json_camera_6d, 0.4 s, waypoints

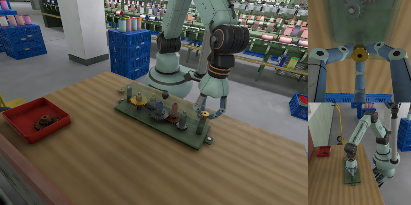R 179 40 571, -8 83 55, 87 -22 45, 24, tips 0 -20 145, 18 9 145, -17 11 145. Base. Camera 446, 8 -83 -55
{"arm": {"position": [0.179, 0.040, 0.571], "rotation": [-0.494, -0.517, 0.699, 0.865, -0.218, 0.451], "gripper": 0.024, "thumb": [0.000, -0.020, 0.145], "index": [0.018, 0.009, 0.145], "middle": [-0.017, 0.011, 0.145]}, "base": [0.000, 0.000, 0.000]}

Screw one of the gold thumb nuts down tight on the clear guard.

{"arm": {"position": [0.179, 0.038, 0.570], "rotation": [0.371, -0.488, 0.790, 0.925, 0.272, -0.267], "gripper": 0.026, "thumb": [0.000, 0.013, 0.124], "index": [-0.023, -0.012, 0.109], "middle": [0.021, -0.014, 0.110]}, "base": [0.000, 0.000, 0.000]}
